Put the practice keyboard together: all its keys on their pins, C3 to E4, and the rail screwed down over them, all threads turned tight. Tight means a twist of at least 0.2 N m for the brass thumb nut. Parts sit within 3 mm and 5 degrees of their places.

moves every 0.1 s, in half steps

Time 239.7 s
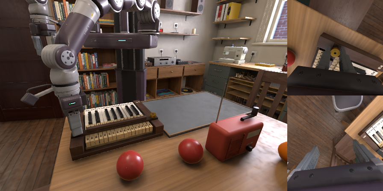C521 R389515415500600500596500473094e401396445 L446568341500600500439500579027e470465387

L501498502500500500495
hold
L501498502500500500495
hold
L501498502500524500500
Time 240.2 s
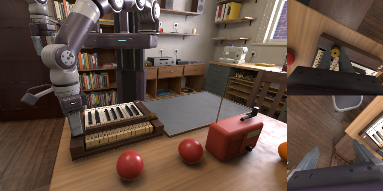C521 R389515415500600500596500473094e401396445 L445568341500600500441500581024e470465387

L501498502500566500500
L501498502502594499500
L501498502502604499500
L501498502502606499500
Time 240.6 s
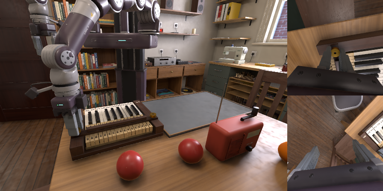C521 R389515415500600500596500473094e401396445 L445568341500600500505500600024e470465387

L501498502503606501500
L501498502503604501500
L501498502502604499500
L501498502502606499500
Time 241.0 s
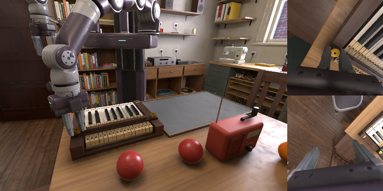C521 R389515415500600500596500473094e401396445 L445568341500600499574501567024e470465387

L501498502502606499500
L501498502502606499500
L501498502504606498500
L501498502504606498500
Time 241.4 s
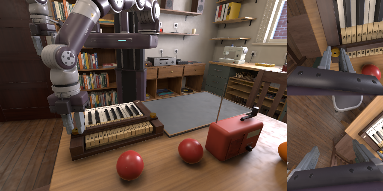C521 R389515415500600500596500473094e401396445 L445568341500600500600500495024e470465387

L501498502502606499500
L501498502500606500500
L501498502500604500500
L501498502502604499500
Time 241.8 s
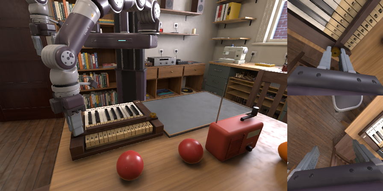C521 R389515415500600500596500473094e401396445 L445568341500600500567500426024e470466387

L501498502502606499500
L501498502502606499500
L501498502500606500500
L501498502500582500500
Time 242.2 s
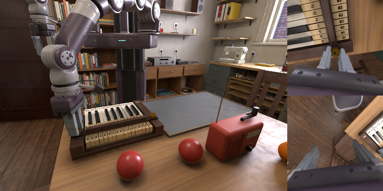C521 R389515415500600500596500473094e401396445 L445569341500600500497500400024e470466387

L501498502500540500500
hold
hold
L501498502500500500510
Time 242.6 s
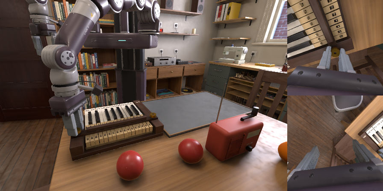C521 R389515415500600500596500473094e401396445 L445569341500600500487500401024e470465387

L501498502500500500508
hold
hold
L504496503500492500500
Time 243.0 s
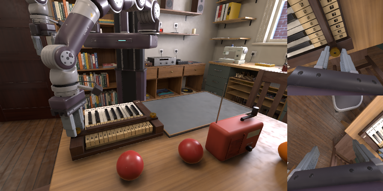C521 R389515415500600500596500473094e401396445 L445568341500600500487500401032e470466387

L504490503500452500500
L501484502500408500500
L501488502498386501500
L501494502498382501500
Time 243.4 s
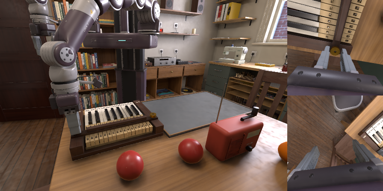C521 R389515415500600500596500473094e401396445 L446567341500600500551500414032e470464387

L501498502498382501500
L501498502498384501500
L501498502498384501500
L501496502498382501500
